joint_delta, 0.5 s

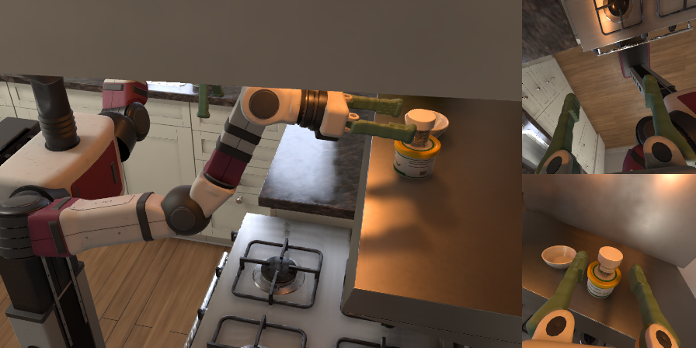R joints 96 7 63 6 -73 -165, 694 -58 1495, 96 24 -17, 24 -97 0, 66. L joints 16 141 109 -37 90 -164, 272 288 1304, 0 0 -100, 0 -100 0, 100. Torso joints 827. Camera 654 -785 1880, -19 80 -57, 97 23 0

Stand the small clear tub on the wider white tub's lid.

R452505737502309511533 L498501499500499499500
